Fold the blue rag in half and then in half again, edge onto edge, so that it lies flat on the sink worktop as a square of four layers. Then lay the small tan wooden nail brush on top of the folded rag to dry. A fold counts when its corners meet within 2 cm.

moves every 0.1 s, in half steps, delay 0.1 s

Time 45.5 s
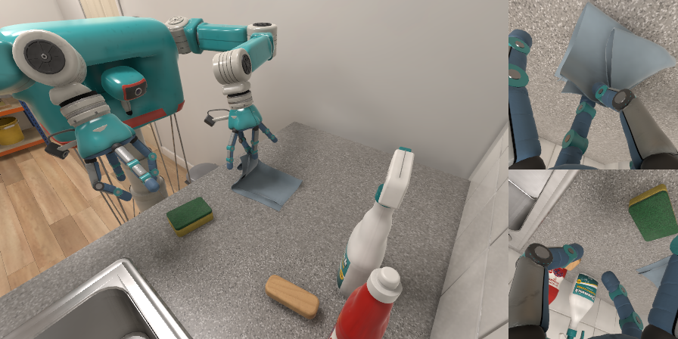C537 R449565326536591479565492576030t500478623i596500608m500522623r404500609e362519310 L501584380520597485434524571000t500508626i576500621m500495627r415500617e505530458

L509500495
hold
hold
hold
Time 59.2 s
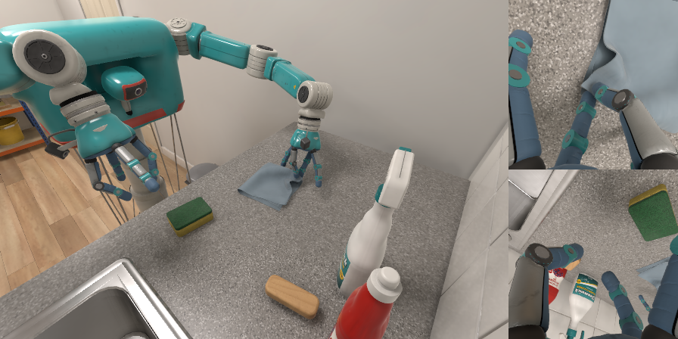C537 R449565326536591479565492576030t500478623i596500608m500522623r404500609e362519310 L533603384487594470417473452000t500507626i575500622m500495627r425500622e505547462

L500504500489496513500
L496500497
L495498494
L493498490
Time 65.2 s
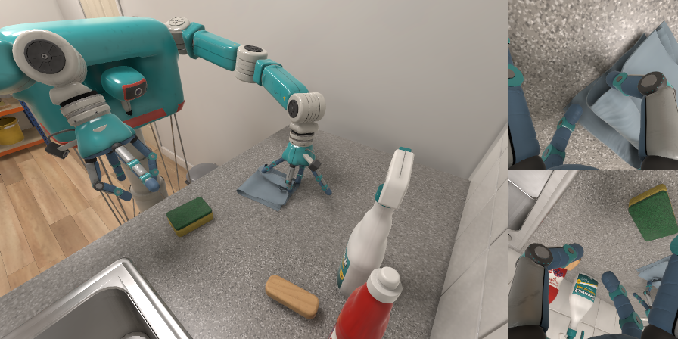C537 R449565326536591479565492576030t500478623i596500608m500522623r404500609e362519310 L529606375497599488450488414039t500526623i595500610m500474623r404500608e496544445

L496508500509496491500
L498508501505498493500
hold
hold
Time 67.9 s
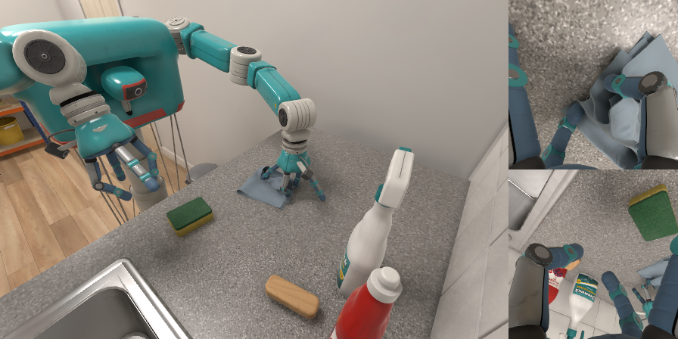C537 R449565326536591479565492576030t500478623i596500608m500522623r404500609e362519310 L527608373503600495447497415033t500523621i587500616m500477621r411500614e492544439

Li504500497m500498502r501500501
Lt500501501m500497502r499500499
Lt500505502m500493502r499500499
Lt500505501
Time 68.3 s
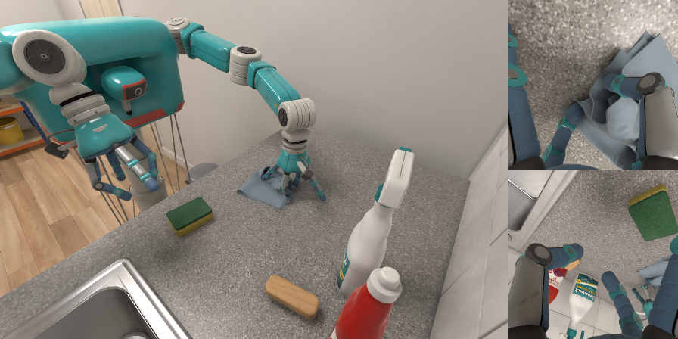C537 R449565326536591479565492576030t500478623i596500608m500522623r404500609e362519310 L527608373503600495447497415034t500523622i589500614m500476622r413500616e492544439

L499500503m500493502
Lm500493501
Lm500493501
hold
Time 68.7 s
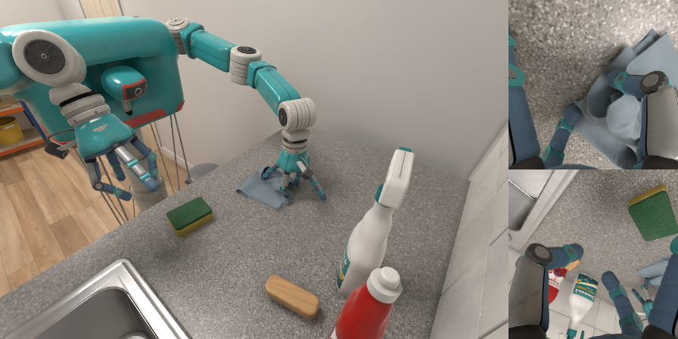C537 R449565326536591479565492576030t500478623i596500608m500522623r404500609e362519310 L527608373503600495447497415042t500527623i590500614m500472622r412500615e492544440

Lm500493501
Lm500493501
Lm500493501
Lm500493501
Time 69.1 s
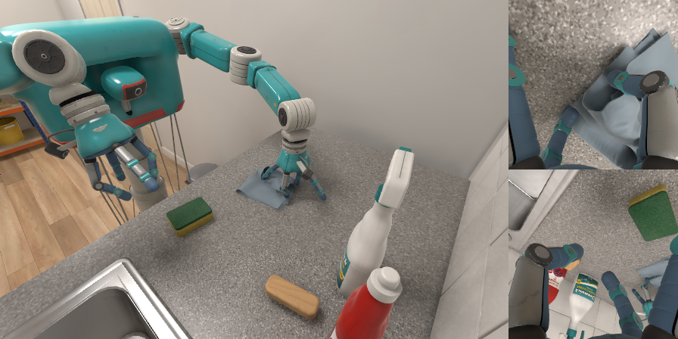C537 R449565326536591479565492576030t500478623i596500608m500522623r404500609e362519310 L527608373503600495447497415047t500528623i590500614m500468622r412500615e492544440

Lm500493501
Lm500493501
Lm500493501
Lm500493501
Lm500493501
Lm500493501
Lm500493501
hold
Lm500493500
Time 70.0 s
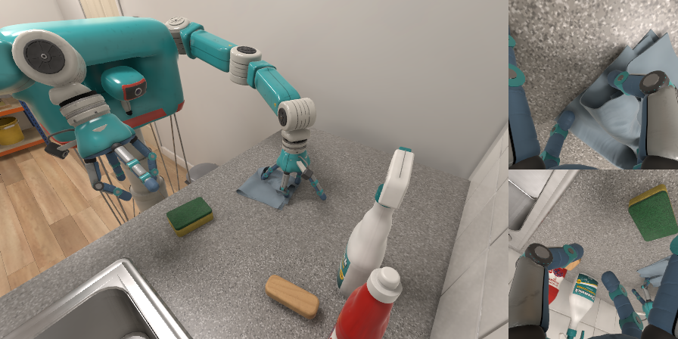C537 R449565326536591479565492576030t500478623i596500608m500522623r404500609e362519310 L527608373503600495447497415054t500528623i590500614m500461622r412500615e492544439

hold
Lm500493500
Lm500493500
Lm500493500
hold
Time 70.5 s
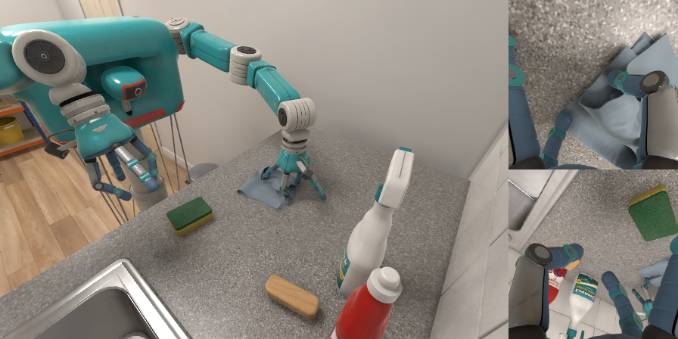C537 R449565326536591479565492576030t500478623i596500608m500522623r404500609e362519310 L527608373503600495447497415058t500528623i590500614m500457622r412500615e492544439

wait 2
Lt500509501m500499501
hold
Lt500509501
Lt500508500m500498501
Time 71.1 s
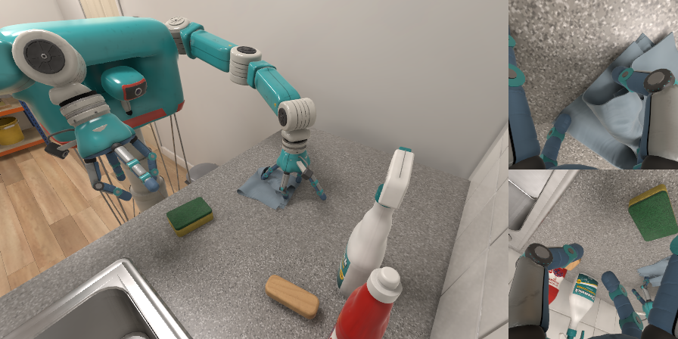C537 R449565326536591479565492576030t500478623i596500608m500522623r404500609e362519310 L527608373503600495447497415065t500534623i590500614m500456622r412500615e492544439

Lt500508500
hold
Lm500497501
hold
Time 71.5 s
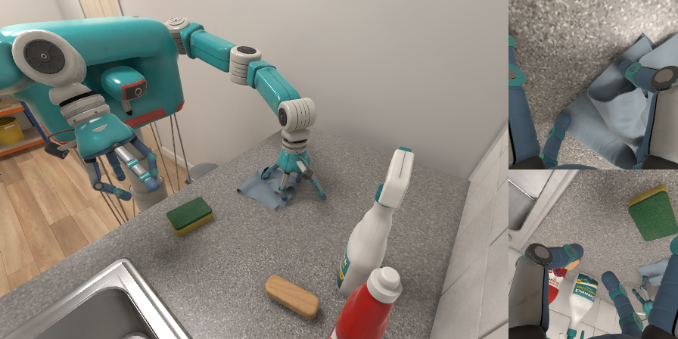C537 R449565326536591479565492576030t500478623i596500608m500522623r404500609e362519310 L527608373504600495447498415073t500542623i590500614m500456622r412500615e492544439

hold
L499492503
L499484503
L501474502
L498466501m500499500
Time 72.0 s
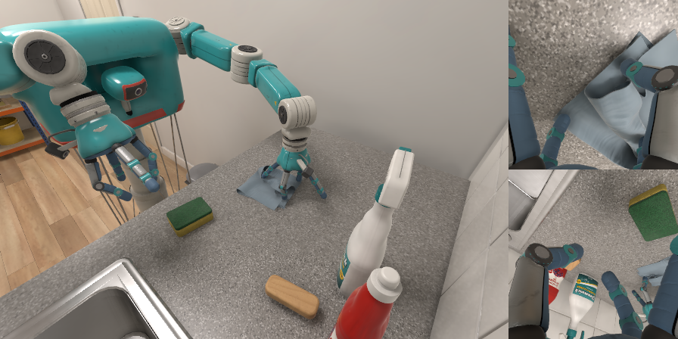C537 R449566326536591479565492576030t500478623i596500608m500522623r404500609e362519310 L527606373503600495447497415076t500543623i590500614m500453623r412500615e493543440

L497460504496506502500m500499500
L497460506493510504500
L498474505495508503500
hold
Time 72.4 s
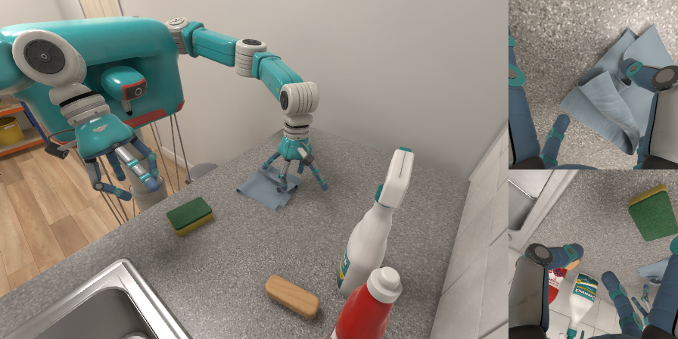C537 R449565326536591479565492576030t500478623i596500608m500522623r404500609e362519310 L527599374501600491443494418077t500543624i590500614m500453623r412500615e496539444

L498496501
L498496501
hold
L499498503500502500500t500494500i506500494m500506500r492500493
L499498503502508499500t500488500m500512500
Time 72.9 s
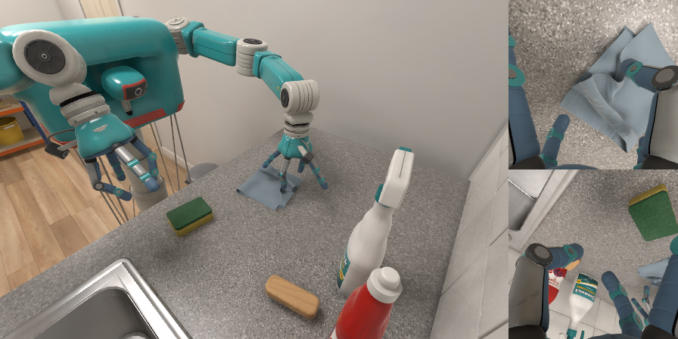C537 R449565326536591479565492576030t500478623i596500608m500522623r404500609e362519310 L526598374501600491443494418077t500543624i590500614m500453623r412500615e496539444

L497498504503512496500t500488500m500512500
L497498504503518496500t500494500m500512500
L500500504503522496500t500497499i502500499m500508500
L500500504504526495500t500494499i501500500m500506499r500500501
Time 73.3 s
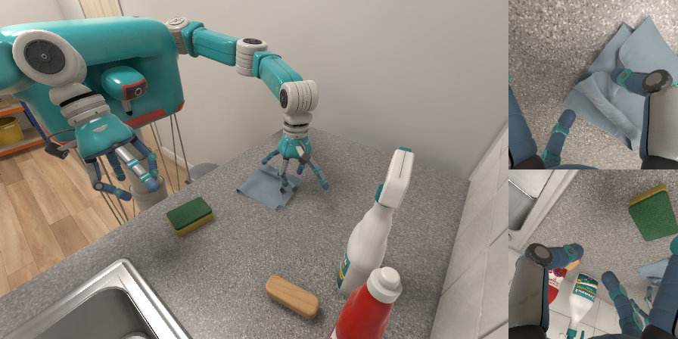C537 R449565326536591479565492576030t500478623i596500608m500522623r404500609e362519310 L526599374502600493436496423054t500531624i595500609m500464623r404500608e496539444

L498498505504528495500t500497500m500504500r499500500
L498498505504526495500t500497499i499500501m500504499r500500501
L498500505506526495500t500501500m500500501
L498500505506528495500t500498499m500503499
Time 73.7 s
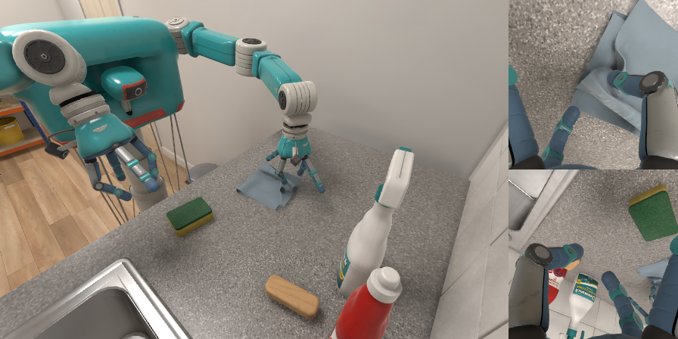C537 R449565326536591479565492576030t500478623i596500608m500522623r404500609e362519310 L527599375504600497420501439043t500527623i596500608m500471623r403500608e496539443

L498500505504526495500t500493498i497500502m500509497r502500502
L498500505504522498500t500489496i495500504m500515494r505500504
L497500504504518498500t500503501i501500499m500499501r500500499
L499498503504512498500r498500498
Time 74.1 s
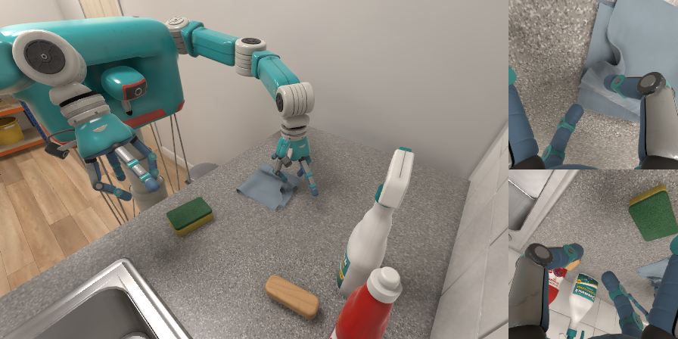C537 R449565326536591479565492576030t500478623i596500608m500522623r404500609e362519310 L527600376507600499412505454029t500521621i593500611m500478620r406500610e496539443

L499500503502508499500
L499508503502504499500
L499514503
L498518501502500499500
